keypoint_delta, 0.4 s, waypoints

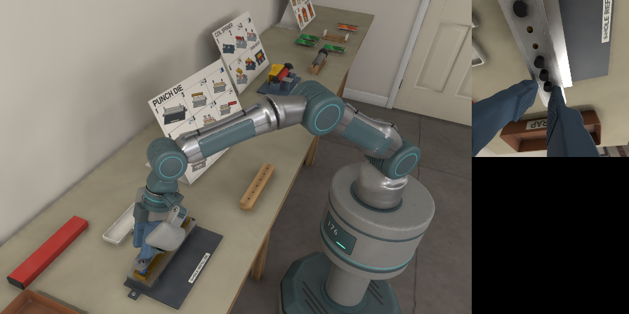R -171 724 579, -21 95 -24, 59 -7 -80, 19. Base. Camera 820, 4 60 80, 100 -6 0

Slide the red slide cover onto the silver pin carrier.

R501450498500500500500500500
